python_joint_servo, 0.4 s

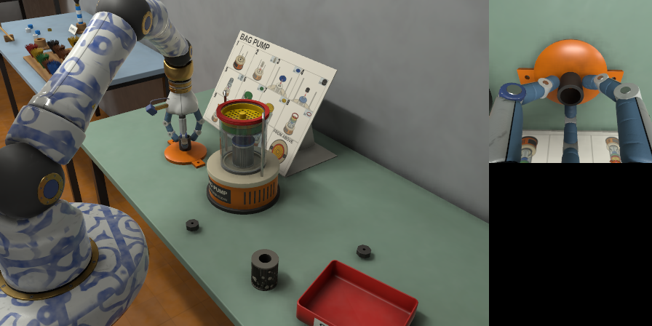R joints -38 54 14 73 -14 55 -14, 462 411 49, 1 0 -100, 37 93 0, 36, tips 0 -25 147, 23 13 147, -23 13 147. Torso joints 464. Base. Camera 85 -644 665, 40 75 -53, 88 -47 0
arm.servo_j([-0.656, 0.934, 0.243, 1.274, -0.244, 0.959, -0.245])
arm.gripper.move(0.036)
arm.move_thumb(0.000, -0.025, 0.147)
arm.move_index(0.023, 0.013, 0.147)
arm.move_middle(-0.023, 0.013, 0.147)
torso.move(0.464)
base.move(0.000, 0.000, 0.000)

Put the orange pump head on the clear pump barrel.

arm.gripper.move(0.015)
arm.move_thumb(0.000, -0.013, 0.143)
arm.move_index(0.009, 0.005, 0.141)
arm.move_middle(-0.009, 0.005, 0.141)
